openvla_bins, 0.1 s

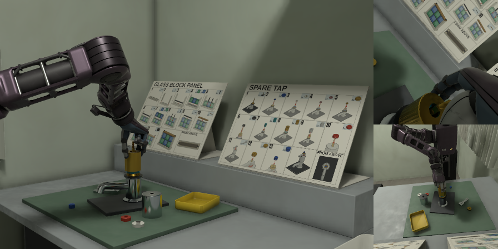R -161 87 1301, -1 99 11, 59 -9 80, 41, tips 13 11 104, 20 65 105, 5 65 105, -8 34 48, -18 34 44. Camera 1202, 1 -99 -11

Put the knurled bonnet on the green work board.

128 128 128 128 127 128 84 128 128 128 128 128 128 128 128 128 127 129 127 128 129 127
